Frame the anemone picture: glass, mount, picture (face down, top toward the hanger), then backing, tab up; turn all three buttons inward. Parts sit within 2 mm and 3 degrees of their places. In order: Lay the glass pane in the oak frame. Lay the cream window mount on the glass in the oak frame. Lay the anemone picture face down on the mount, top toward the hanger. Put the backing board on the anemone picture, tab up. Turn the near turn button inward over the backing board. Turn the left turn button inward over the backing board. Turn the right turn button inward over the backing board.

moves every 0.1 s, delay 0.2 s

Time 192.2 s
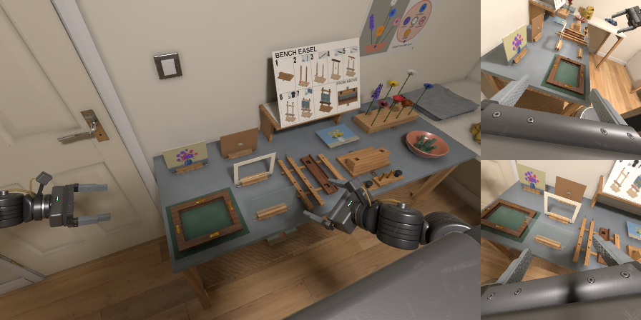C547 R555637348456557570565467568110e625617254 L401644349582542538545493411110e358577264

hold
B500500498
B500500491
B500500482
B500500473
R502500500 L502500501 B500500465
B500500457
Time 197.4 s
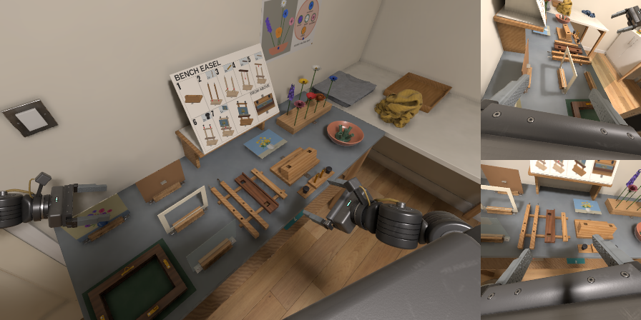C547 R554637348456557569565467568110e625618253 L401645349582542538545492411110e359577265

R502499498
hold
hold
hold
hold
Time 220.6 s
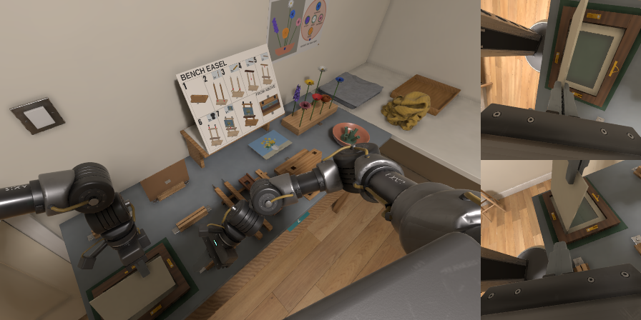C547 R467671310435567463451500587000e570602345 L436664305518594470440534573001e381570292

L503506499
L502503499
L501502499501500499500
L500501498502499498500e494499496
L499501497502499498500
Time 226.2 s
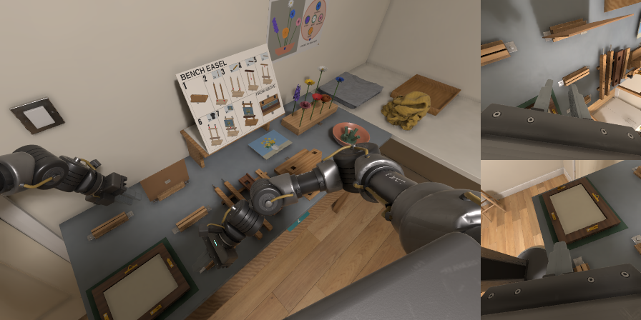C547 R467670310435567463451500587000e570602345 L413660360545587520586452515029e379563291

L498493522522524506500e502509500
L498495522523524506500
L499496522523524507500
L499498523523523508500
L501501522521520508500
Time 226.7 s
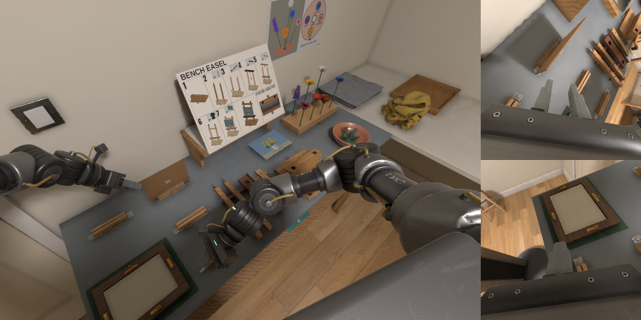C547 R467670310435567463451500587000e570602345 L412656373550580534582468453029e380566292

L502505520519518508500
L504506516514513505500
L503506510509508503500
L501504504
L500501501
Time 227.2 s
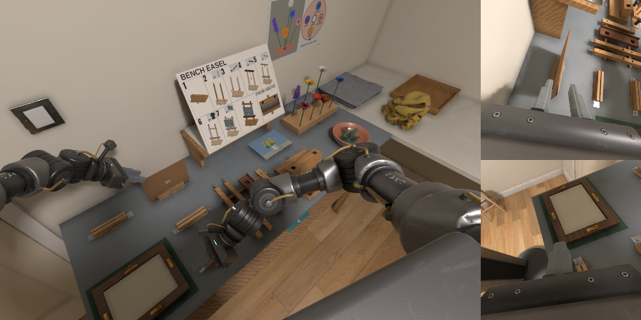C547 R467670310435567463451500587000e570602345 L413657382552574542566496425029e387572295

hold
hold
L502502502
L504506504
L508510506
L510513509
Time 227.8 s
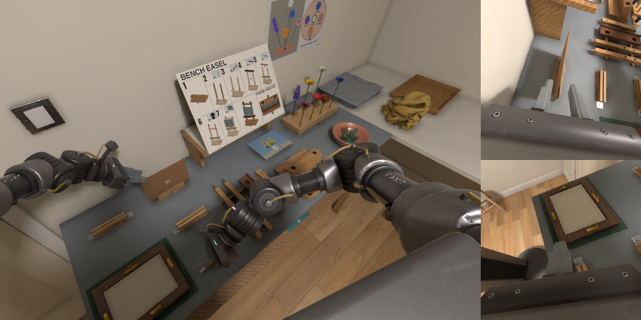C547 R467670310435567463451500587000e570602345 L413658384553573543564500423029e389575296

L511515509
L510513508
L507509506501499501500
L504505503
L501502501
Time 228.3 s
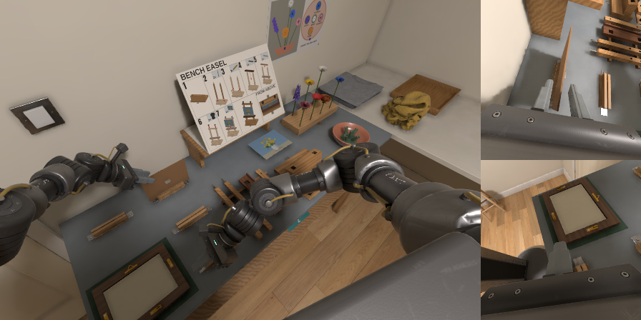C547 R467670310435567463451500587000e570602345 L418665388553573543563499423029e400584298

hold
hold
L500500500500500500470
hold
L500500500
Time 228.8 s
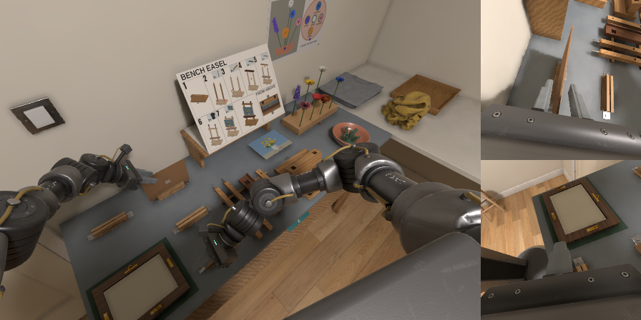C547 R467670310435567463451500587000e570602345 L419666389552573544564500423029e403586298

hold
hold
hold
L500496501500500500500
L500490500
L500481495500500500500
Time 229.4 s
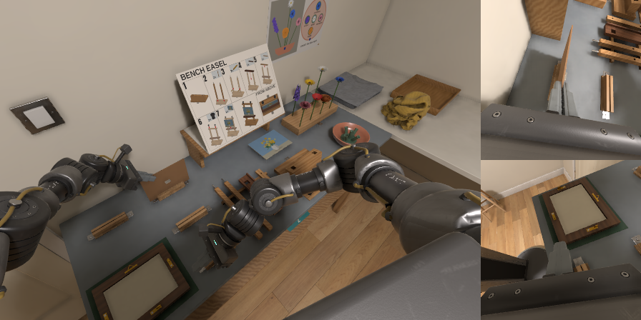C547 R467670310435567463451500587000e570602345 L419666388552573544564500423002e403587298

L499475487
L500474472498500498500
L501478458496500497500e451465478
L502484448495501496500e451475469
L501489443495501496500e454485466
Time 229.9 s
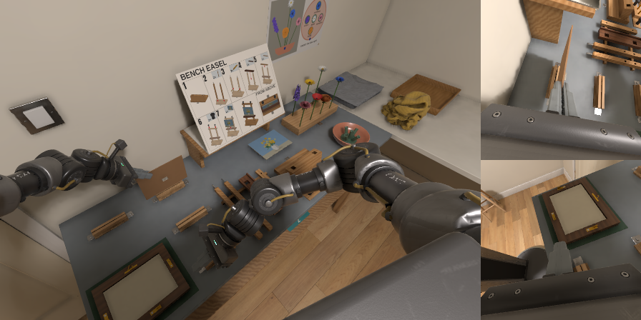C547 R467670309435567463451500587000e570602345 L419657383552573544564500423002e388571296

L501495441494501496500
L501496440494501496500
L502499440494501496500
L501500440494500496500
L501502440494500496500
